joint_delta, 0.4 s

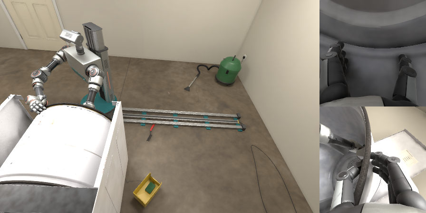R joints 75 -10 -89 63 30 25 68, 585 362 805, -2 97 24, 37 -21 90, 9, tips 0 -22 146, 23 -6 140, 0 4 144, -23 3 144. L joints 53 30 28 55 16 -2 -97, 711 870 803, 71 62 34, -57 78 -26, 126, tips 0 75 145, 23 -74 147, 0 -74 147, -23 -72 147. Torso joints 311. Base. Camera 656 1454 1725, -55 -43 -72, -67 74 8

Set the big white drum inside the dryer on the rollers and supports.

R485504493501506514482491t500538480i500499499m500486493r500487493 L486497498503500518497500t500502499r500475486 T502 B500500500
